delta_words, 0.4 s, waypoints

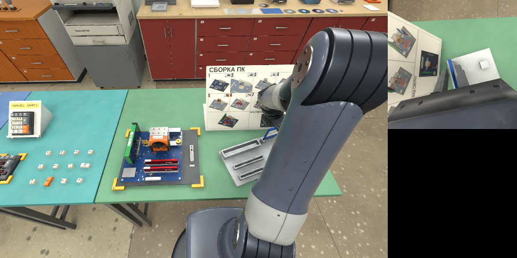R 351 575 464, 46 87 17, 35 0 -94, 22. Base. Head 0 52. Camera 688, 0 79 62, 100 0 0

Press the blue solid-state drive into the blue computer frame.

R down 27 away 1 ccw 1 B500500500
